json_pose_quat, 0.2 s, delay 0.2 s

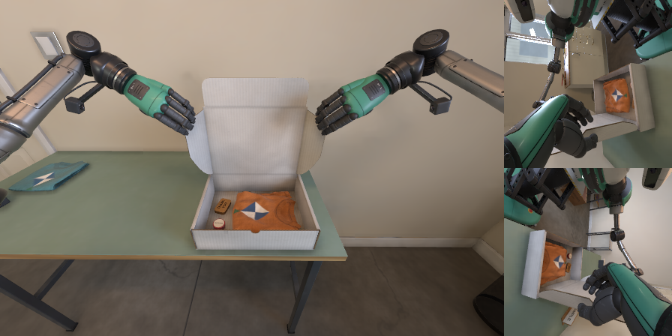R 630 -197 269, 50 43 -75, -68 74 -3, 24, tips 15 27 124, 21 66 125, 4 66 125, -12 66 121, -27 68 109. L 631 182 268, 48 -45 -75, 70 71 2, 22, tips 15 -29 123, 21 -65 125, 4 -67 125, -13 -66 121, -28 -68 109. Base. Head 0 22. Camera 187 0 441, 83 0 -56, 0 -100 0
{"right": {"position": [0.630, -0.197, 0.269], "rotation": [0.333, -0.345, 0.870, 0.116], "gripper": 0.024, "thumb": [0.015, 0.027, 0.124], "index": [0.021, 0.066, 0.125], "middle": [0.004, 0.066, 0.125], "ring": [-0.012, 0.066, 0.121], "little": [-0.027, 0.068, 0.109]}, "left": {"position": [0.631, 0.182, 0.268], "rotation": [0.327, 0.357, 0.866, -0.125], "gripper": 0.022, "thumb": [0.015, -0.029, 0.123], "index": [0.021, -0.065, 0.125], "middle": [0.004, -0.067, 0.125], "ring": [-0.013, -0.066, 0.121], "little": [-0.028, -0.068, 0.109]}, "base": [0.000, 0.000, 0.000], "head": [0.002, 0.382]}

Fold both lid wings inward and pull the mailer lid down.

{"right": {"position": [0.644, -0.186, 0.248], "rotation": [0.333, -0.344, 0.870, 0.115], "gripper": 0.018, "thumb": [0.015, 0.030, 0.124], "index": [0.021, 0.065, 0.126], "middle": [0.004, 0.065, 0.125], "ring": [-0.012, 0.067, 0.121]}, "left": {"position": [0.645, 0.170, 0.246], "rotation": [0.328, 0.357, 0.866, -0.125], "gripper": 0.021, "thumb": [0.015, -0.028, 0.124], "middle": [0.004, -0.065, 0.125], "little": [-0.027, -0.068, 0.109]}, "head": [-0.001, 0.384]}
